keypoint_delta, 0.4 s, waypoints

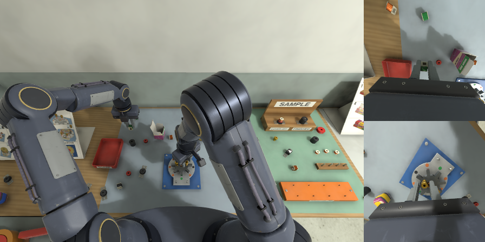R 20 714 329, 1 100 0, -76 0 -65, 27. L -252 690 513, 0 100 -1, 100 0 -1, 18. Base. Head 0 52. Camera 1591, 0 79 61, 100 0 0

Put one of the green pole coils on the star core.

R500500498475500513525500491 L500500499491499501509499501 B500500500
